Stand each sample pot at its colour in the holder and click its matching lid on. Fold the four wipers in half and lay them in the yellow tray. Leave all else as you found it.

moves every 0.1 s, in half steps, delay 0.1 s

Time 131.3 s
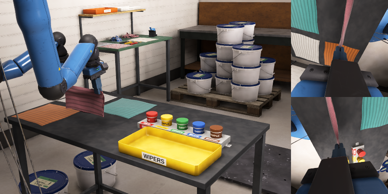C517 R444615640510599514560483578003e414584561 L404615670510599514440517422002e337584618

hold
B500498500
B500493500
B500487500
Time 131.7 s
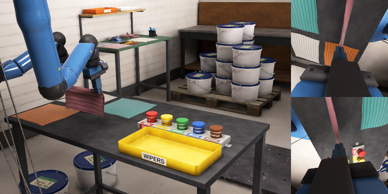C517 R444615640510599513560483578003e414584561 L405615670510599513440517422002e337584618

B500481500
L505498495 B499475500
B499469500
B499464500
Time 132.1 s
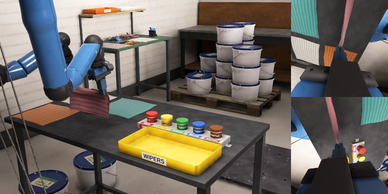C517 R451615634510599513560483578003e420584556 L412615664510599513440517422002e343584613

B499459500
B499455500
B499451500
B499448500
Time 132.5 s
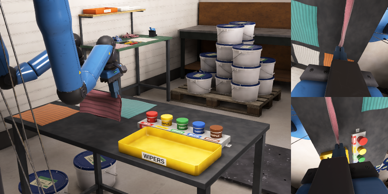C517 R464615624510599513560483578003e434584544 L424615654510599514440517422002e357584602

B499445500
B499443500
B498441500
B498441500
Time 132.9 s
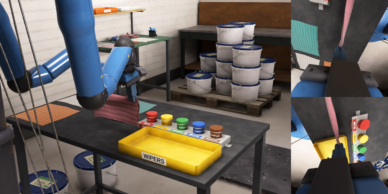C517 R483615609510599513560483578003e453584530 L444615639510599514440517422002e376584587

B499440500
B499441500
B499442500
B499444500
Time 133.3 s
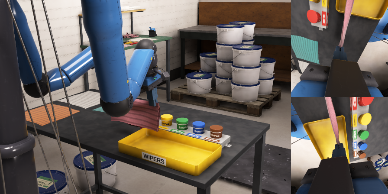C517 R506615590510599514560483578003e474584513 L467615620510599514440517422002e397584571

B499447500
B499450500
R498498501500500498500 B499454500
B499458501
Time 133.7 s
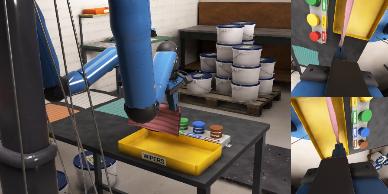C517 R525615576510599514560483578003e493584498 L486615605510599514440517422002e416584556

B499463500
B499468500
B499474500
B500479500
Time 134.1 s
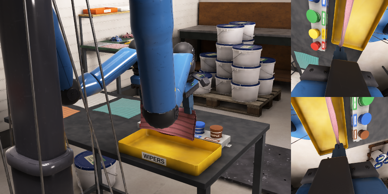C517 R536615567511598514560482578003e505584488 L497615597510599514440517422002e429584545

B500485500
B500492500
hold
L495500503500500498500
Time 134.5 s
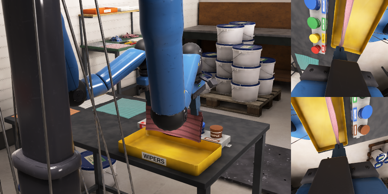C517 R542615562511598514560482578003e511584483 L502615592510599514440517422002e434584541

hold
hold
hold
hold
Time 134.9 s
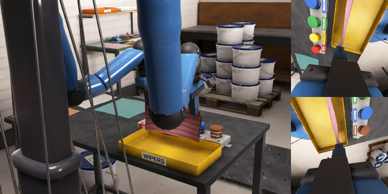C517 R541615563511598514559482578003e511584484 L501615593511598514440518422002e434584541

hold
hold
hold
hold
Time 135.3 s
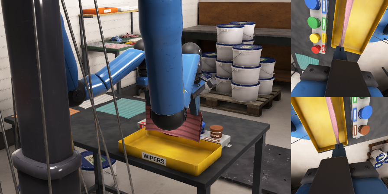C517 R541615563511598514560482578003e511584483 L502615593511598514440518422002e434584541

hold
hold
R504502501 L504502501
R505506505 L505506505
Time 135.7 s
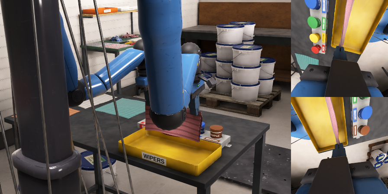C517 R541615563511598514559482578003e511584483 L502615593511598514440518422002e434584541

R508512510 L508512510
R511518513502500499500 L511516513502500499500
R513522513 L513520515
R515522516502500499500 L515522516502500499500
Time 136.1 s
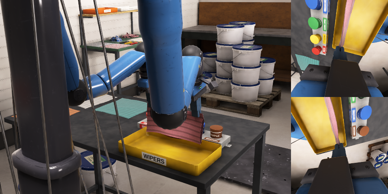C517 R543618565511598514560482578003e512584484 L504618595511598515440518422002e435584542

R517522516502500499500 L517524516502500499500
R517524516502500499500 L516524518502500499500
R517524516502500499500 L514524518
R515524516502500499500 L513526515502500499500
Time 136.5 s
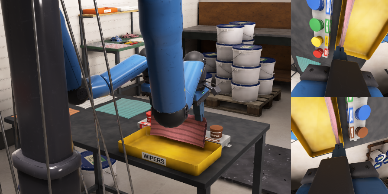C517 R547623569512598516559480578003e513583486 L507623599512598516440520422002e437583544

R510528511503500497500 L510528511505500497500
R505530503505500495500 L505530505505500495500
R499530496507500496500 L497530497505500495500
R494528490508500494500 L492528490508500494500
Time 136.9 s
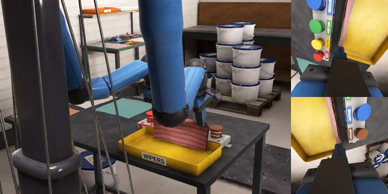C517 R549629571514597518559478578003e513583486 L509629601513597518441522423002e437583544

R489524485510500492500 L489522485512500493500
R486520482513500491500 L486518482513500491500
R484518480513500491500 L484518480511500490500
R484518480511500490500 L484518482511500490500
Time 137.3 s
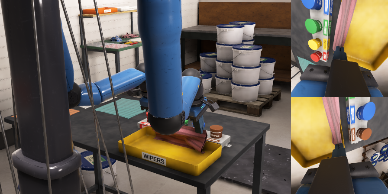C517 R546635568520595526557467575003e509585478 L507635598520595526442533425002e430585538

R486520480510500492500 L484520482512500493500
R486520482510500492500 L486520480510500492500
R486520482510500492500 L486522482510500492500
R486520480510500494500 L486522482510500494500
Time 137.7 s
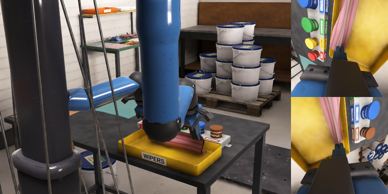C517 R543640563526591533555458572003e506586468 L503640593525591533445542428002e422586532

R486520480510500494500 L486520482510500494500
R488520483510500492500 L486520482510500492500
R486522482510500492500 L484520482508500492500
R486522480508500494500 L484520480508500494500
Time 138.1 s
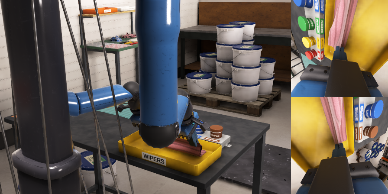C517 R541644560529587539553451569003e503586460 L501644590529587539447549431002e414586528

R486520480508500494500 L486520482510500494500
R486520480508500494500 L486522482508500494500
R486522480508500494500 L484522482506500493500
R486520482507500496500 L486520482507500496500
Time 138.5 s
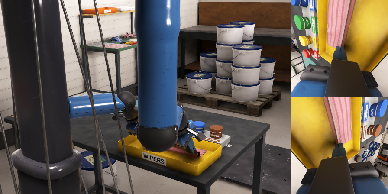C517 R537649555534583545550444566003e502585453 L497649585534583545450556434002e408585525

R486518482505500495500 L486518482507500496500
R489516485505500495500 L487516485505500495500
R493512488505500497500 L491512487503500497500
R496508493 L495508495502500499500
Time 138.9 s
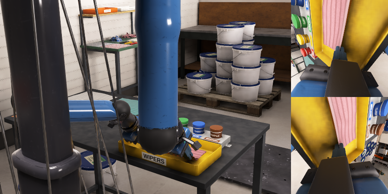C517 R534653552537579548548439563003e502584447 L494653582537579548452561437002e402584523

L499504498
hold
hold
hold
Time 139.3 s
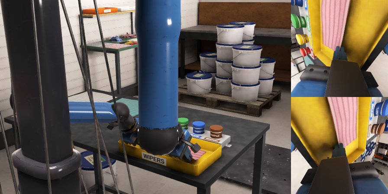C517 R534654551537579549548439563003e502584446 L494654581537579549452561437002e401584523

hold
hold
L500498502
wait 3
R500500500500500500518 L498500500500500500518
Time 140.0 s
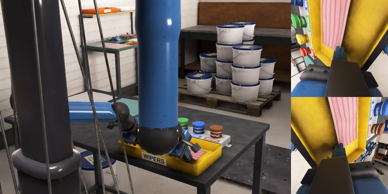C517 R534654551537579549548439563003e502584446 L494654581537579549452561437002e402584523

hold
hold
hold
hold
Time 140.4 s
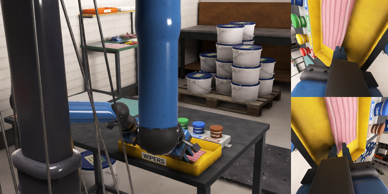C517 R534654551537579549548439563021e502584447 L494654581537579549452561437011e401584523

hold
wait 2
R499496498 L499496498
R497492495 L497492495
R492486490 L494486492
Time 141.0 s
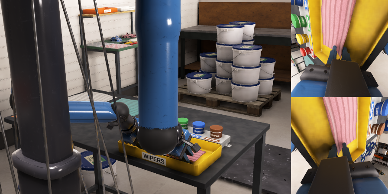C517 R534653551537579549548439563021e502584446 L494653581537579549452561437020e401584523

R491480487 L491480487
R489472485 L489472485
R488466483500500500504 L487466485500500502504
R492462490493500504500 L492462490492500506500
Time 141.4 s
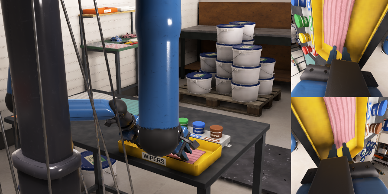C517 R532649548537579549548439563021e503583442 L492649579537579549452561437020e398583522

R500460500483500510509 L500460500485498511509
R508462510477500517500 L508462510480498516500
R514462520474500521506 L514464518474500521506
R515462522474500521500 L516464520473500520500
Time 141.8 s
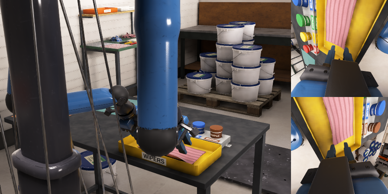C517 R531640547531586540552449569030e502584445 L491640578531586541448551431029e400584522

R516462520474500521506 L516462520474500521506
R514462518473500520500 L516462518474500521500
R514462518473500518504 L514462518474500521504
R514462518475500517500 L512462517475500519500
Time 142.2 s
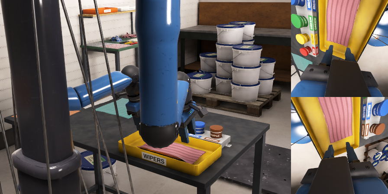C517 R535632552516596522558472577042e504586462 L495632582517596523442528424041e416586529

R512466517477500517503 L513464515477500517503
R509472514480502514500 L511470513482500514500
R508476510485502511500 L508478510485500511500
R505482505490500508500 L504484507490500508500
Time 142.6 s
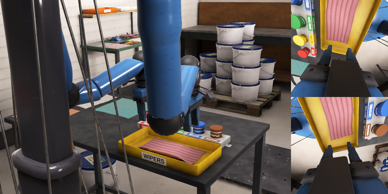C517 R537625556505600506560493579049e509585479 L497625586504600506439508421048e431585538

R503488503493500504500 L503488505494500507500
R502494500497500503500 L500494500497500503500
L500496500
R500500500500500500500
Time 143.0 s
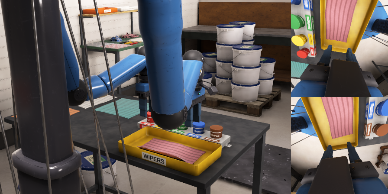C517 R538622557500600500561500579049e512584484 L498622587500600500439500421048e435584542

hold
hold
hold
B500501500
B500504500
